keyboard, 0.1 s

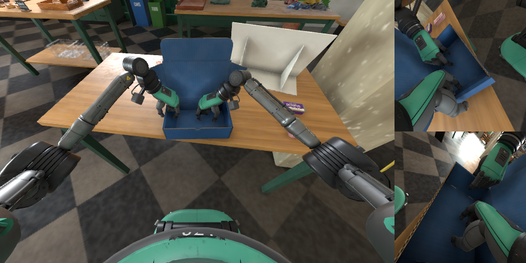R 43 445 389, 4 100 0, -99 4 14, 28, tips 15 17 124, 15 77 125, 6 43 74, -10 40 66, -22 39 60. L -124 414 382, -24 97 6, -97 -23 -8, 19, tips 15 -24 124, 15 -73 125, 6 -44 73, -10 -40 65, -21 -39 59. Base. Head 0 46. Camera 1264, 0 81 58, 100 0 0

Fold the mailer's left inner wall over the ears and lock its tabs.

R> z6 L> f3 l1 z3
